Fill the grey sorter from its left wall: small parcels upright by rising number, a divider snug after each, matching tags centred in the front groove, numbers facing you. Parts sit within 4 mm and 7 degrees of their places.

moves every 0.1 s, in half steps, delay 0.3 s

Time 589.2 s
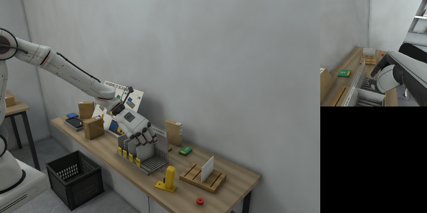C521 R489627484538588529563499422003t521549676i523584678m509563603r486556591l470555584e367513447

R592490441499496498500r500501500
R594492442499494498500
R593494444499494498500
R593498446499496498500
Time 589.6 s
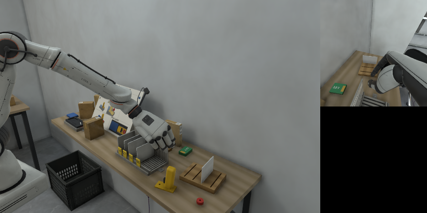C521 R512625470536588531567499426002t521549676i523584678m509561606r486557594l470555585e379517444

R593504446499496498500
R581510451499496498500
R571512457499496496500
R551510470
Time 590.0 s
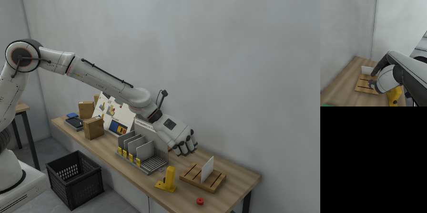C521 R530625459534589532570499429002t521549676i523584678m509561606r486557594l470555585e389522442

R532506481
R513500491
R503500497501500498500
R498498499
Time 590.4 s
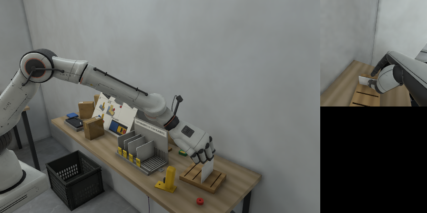C521 R544628452533588532572498431002t521549676i523584678m509561606r486557594l470555585e401531439

hold
hold
hold
hold
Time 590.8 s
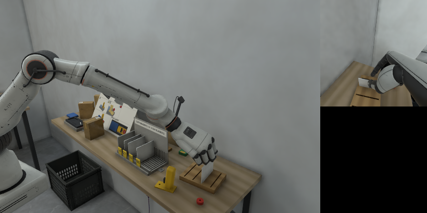C521 R545628451534588533572498431002t521549676i523584678m509561606r486557594l470555585e402532439

hold
hold
R496496501
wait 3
R501504502
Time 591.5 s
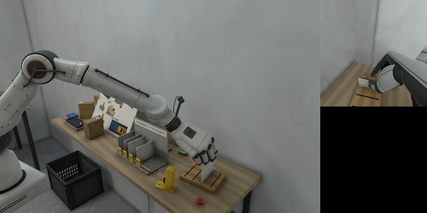C521 R545628451534588533572497431002t521549676i523584678m509561606r486557594l470555585e402532439

R503514505
R503524505
R501530502498500499500
R499526502
R498518501
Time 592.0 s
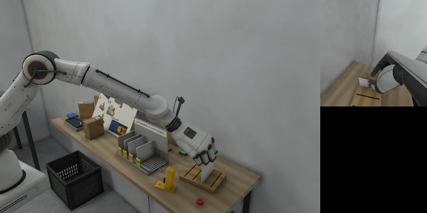C521 R546631452534588533572498431002t521549676i523584678m509561606r486557594l470555585e404533439

R496508499
hold
hold
Rt500502500i500498500
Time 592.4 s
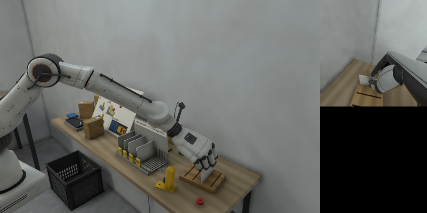C521 R546636452534588532572497431002t521549676i523584678m509561606r486557594l470555585e405535440

Rt500504500i500496500
hold
Rt500504500i500496500
Rt500503500i500496500
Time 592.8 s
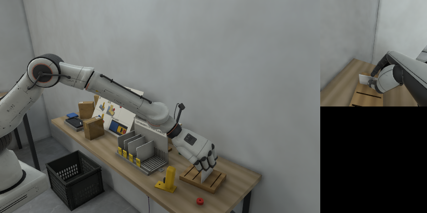C521 R546636452534588532572497431001t521550676i523583678m509561606r486557594l470555585e405535440

Rt500503500i500496500
Rt500504500i501495500
Rt500499500i500499500
Rt501504498i501495498m500500498r500500499l501500499
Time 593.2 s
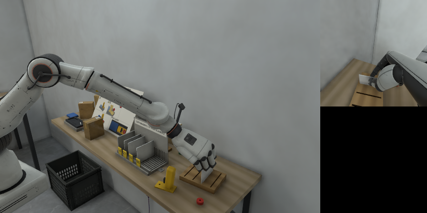C521 R546636452534588532572497431000t521555676i523578678m509561606r486557594l470555585e405535440

Rt501509497i502491496m500499495r500500496l501500496
Rt501513496i502489496
Rm500500495r500500496l501501496
Rm500500495r500500496l501501496
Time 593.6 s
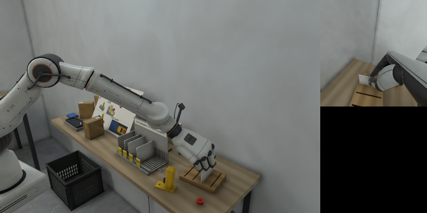C521 R546636452534588532572497431000t522555676i523576678m509561605r486557593l470555584e405535440

Rt501510497i502489496r500500496
Rm500500496r499501496l500501497
R498496499m500500496r499501496l500501497
R498484499
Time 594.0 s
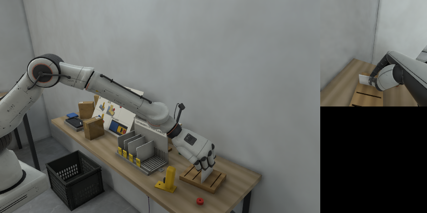C521 R546636452534588532572497431000t521557676i524576678m509561597r486557587l470557578e405535440

R496468501i501489496m500500496r500501496l500501497
R481452508500502500500
R464444518m500501497r500502498l500501498
R443434527500504500500
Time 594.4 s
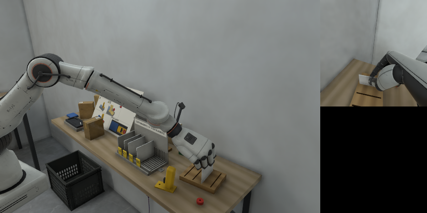C521 R546633452534588532572497431000t522556676i524576678m509561593r486558583l470558575e404534440

R425430532500506500500m500502498r499502499l500501499
R411432532502506501500
R405442531502506501500
R398456527501506502500
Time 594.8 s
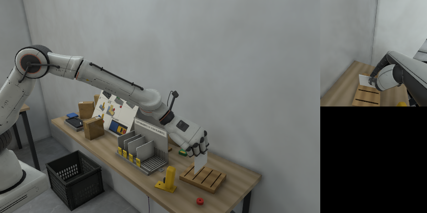C521 R535620457536588531570496428000t521556676i523576678m509563590r486560580l469559573e392524441

R392468527501506502500
R390488525499506502500
R392508527499506502500
R400530536501504502500
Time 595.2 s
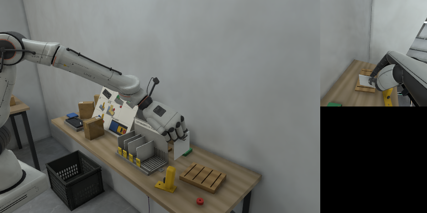C521 R517610462538587530566497425000t521556676i523576678m509564589r485560580l469560572e378516441

R410544545501504502500
R427548557501506502500
R448540563501504502500
R468530552501502502500
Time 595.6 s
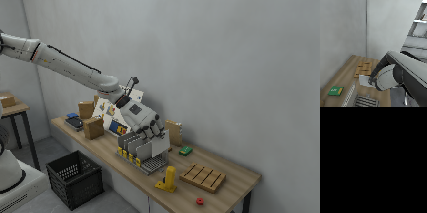C521 R492614470541587528562496422000t521556676i523576678m509564589r485560580l469560572e360510440

R483520535
R494508517
R497502503499500502500
hold
